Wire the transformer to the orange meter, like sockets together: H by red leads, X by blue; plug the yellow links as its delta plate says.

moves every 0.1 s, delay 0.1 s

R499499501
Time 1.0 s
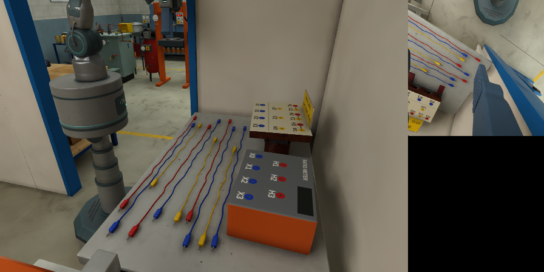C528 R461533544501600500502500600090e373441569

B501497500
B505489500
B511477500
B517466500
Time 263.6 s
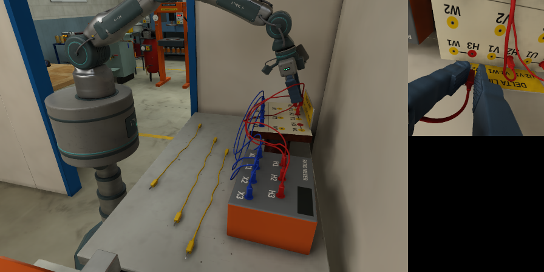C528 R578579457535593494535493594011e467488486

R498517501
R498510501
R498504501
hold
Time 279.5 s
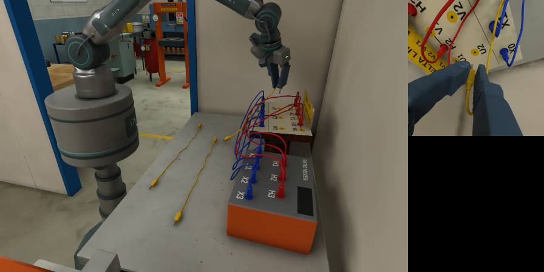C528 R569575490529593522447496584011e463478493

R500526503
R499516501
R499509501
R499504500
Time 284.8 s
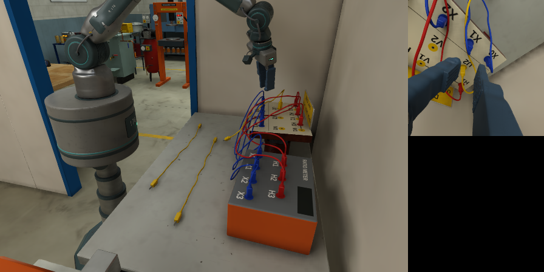C528 R557573490520595522472484595026e457472494

R446532499502521515500
R451536499502521514500
R462545501501520514500
R473552501501519514500
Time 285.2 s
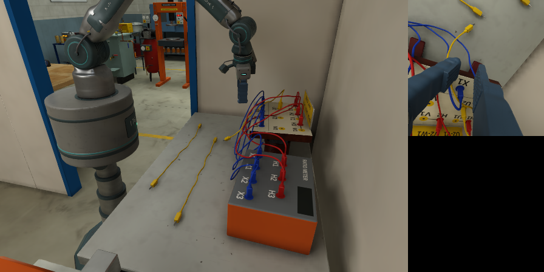C528 R533587489506597523509476597026e454469493

R485552501500515512500
R491545501500512508500
R495534501499508505500
R496524501
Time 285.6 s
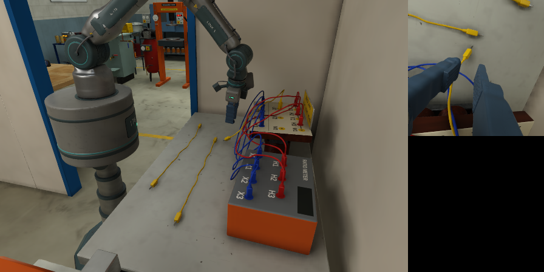C528 R526608489495597524534479591026e462479490

R498515501500501501500
R499509501
R499504500
hold
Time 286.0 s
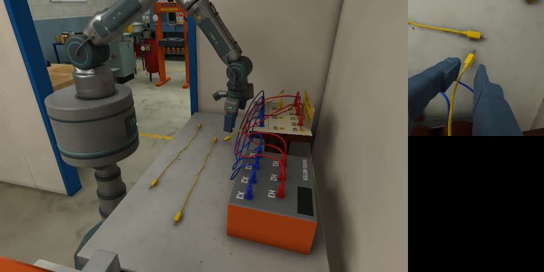C528 R525616490493597524538480590026e466484490

hold
hold
R496501503503498500500
R492505504506496500500
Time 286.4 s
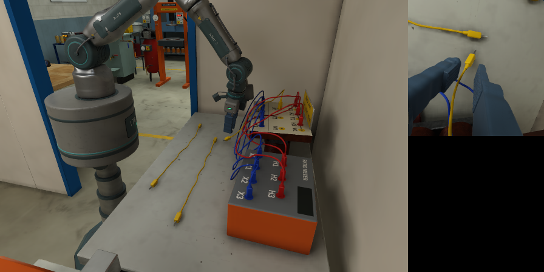C528 R525616489494597524538480590026e466484489

R489507504508495500500
R489507504508494500500
R490508504508494501500
R493509504508494501500
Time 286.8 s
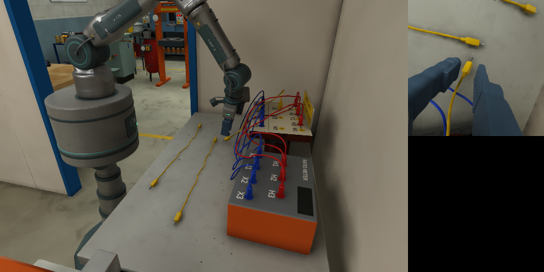C528 R521620491491594534531470590026e467486486

R495510503507495501500
R497510503506496500500
R499510502
R502510502501499500500
